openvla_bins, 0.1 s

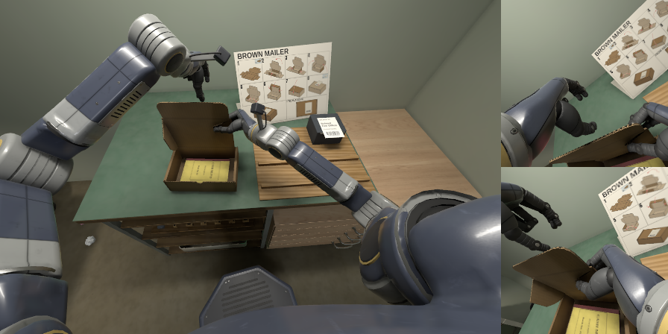R -105 -137 606, -94 12 33, 9 -81 58, 5, tips 14 28 123, 21 47 124, 2 49 125, -12 53 120, -26 55 109. L -141 -235 549, 0 36 93, 0 93 -36, 57, tips 15 -11 124, 24 -83 126, 6 -83 125, -10 -40 66, -21 -39 60. Base. Head -14 54. Camera 1419, 0 -58 -82

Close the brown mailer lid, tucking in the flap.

128 128 128 128 128 128 0 128 128 128 128 128 128 128 127 127 128 128 128 127 128 128 129 138 123 125 128 128 153 128 128 128 128 128 128 128 128 128 128 128 128 128 128 128 128 128 128 128 128
